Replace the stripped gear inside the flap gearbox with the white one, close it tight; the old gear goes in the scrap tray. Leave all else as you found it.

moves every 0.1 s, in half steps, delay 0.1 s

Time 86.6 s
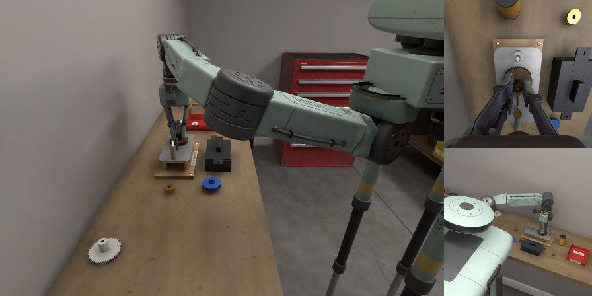C527 R467581432500600500600500500015e506533351

hold
R498484500
R498470500
R500462500
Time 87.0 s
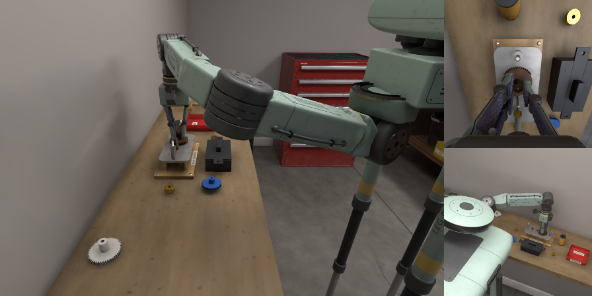C527 R467580432500600500600500499015e506533352

R500460500
R500452502e507474510
R501444510e507468518
R508454540e496474540
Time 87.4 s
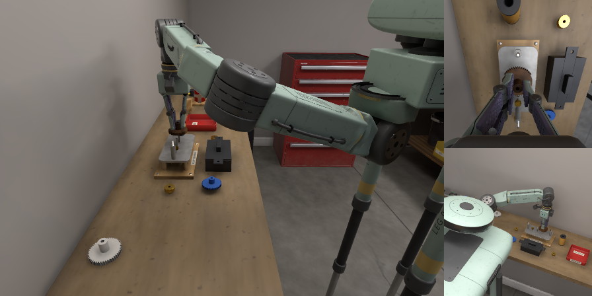C527 R467571432500600500600500500015e507529353

R516472573e487482563
R519490593e484490577
R519502597e486496579
R521512599e488502579
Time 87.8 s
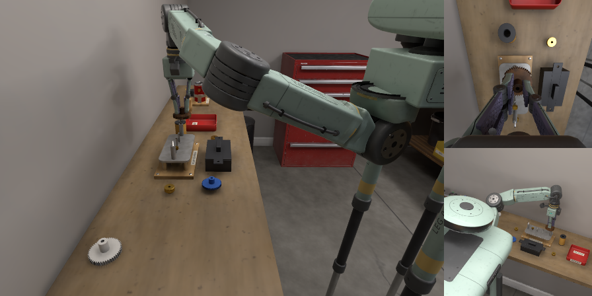C527 R470564448500600500600500499015e504524370

R521522595e488510577
R519530595e490512579
R517532593e494514578
R521534595e498518580
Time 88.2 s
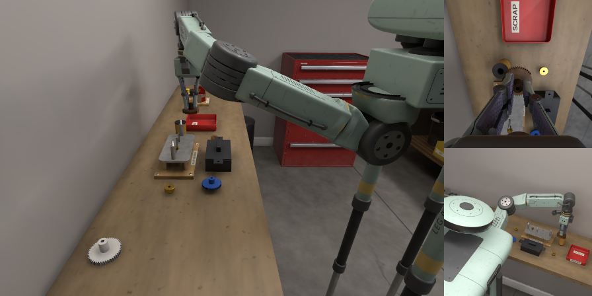C527 R474568466500600499600500500015e502526383

R521536591e502520578
R519538593e506522584
R516538585e510522578
R513546565e507524556
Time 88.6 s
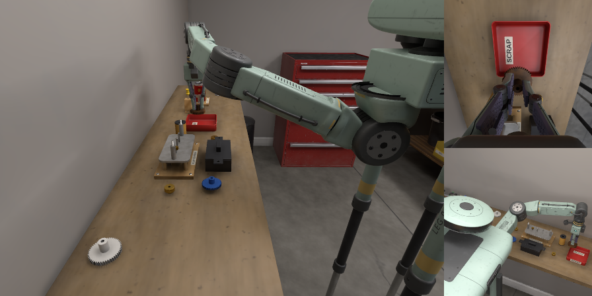C527 R478576487500600499600500500015e503530402

R508548538
R503532518
hold
hold
